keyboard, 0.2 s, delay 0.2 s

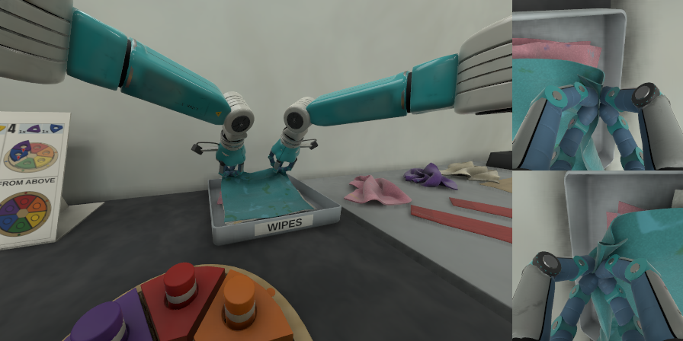R 73 147 561, -18 78 60, -52 45 -73, 4, tips 0 -12 121, 5 0 120, 0 6 121, -6 0 120. L -84 146 518, -18 78 60, -83 -44 33, 4, tips 0 10 120, 8 0 120, 0 -8 120, -9 0 120. Base. Camera 240, 0 27 96, 100 0 0

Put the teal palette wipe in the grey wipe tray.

R> d2 f6 s2 x4 L> f6 s2 x4
